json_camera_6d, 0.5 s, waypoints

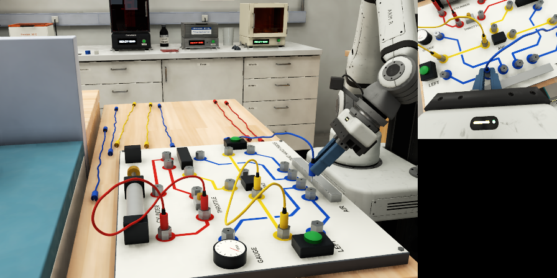R 214 54 832, -63 72 29, 8 -31 95, 12. Base. Camera 402, 0 -95 -31
{"arm": {"position": [0.214, 0.054, 0.832], "rotation": [-0.774, -0.619, -0.133, 0.082, -0.307, 0.948], "gripper": 0.012}, "base": [0.000, 0.000, 0.000]}

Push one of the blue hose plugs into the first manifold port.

{"arm": {"position": [0.214, 0.058, 0.833], "rotation": [-0.770, -0.622, -0.140, 0.079, -0.310, 0.947], "gripper": 0.000}, "base": [0.000, 0.000, 0.000]}
